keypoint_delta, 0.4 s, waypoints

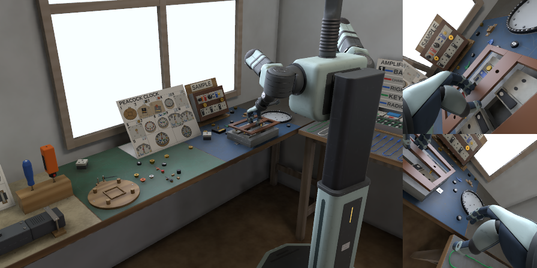R 533 686 1830, -1 100 0, -48 0 88, 52, tips 13 7 104, 20 72 105, 5 72 105, -8 34 55. L 271 718 1781, 1 100 0, 67 -1 -74, 23, tips 11 -22 104, 19 -58 105, 5 -58 104, -8 -36 47. Base. Camera 800, -1 40 92, 100 2 0

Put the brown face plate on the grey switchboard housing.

R500500500t500500500i500500500m500500500r500500500 L493507499493500514513500491t504469487i499515495m500515494r500500500 B500500500
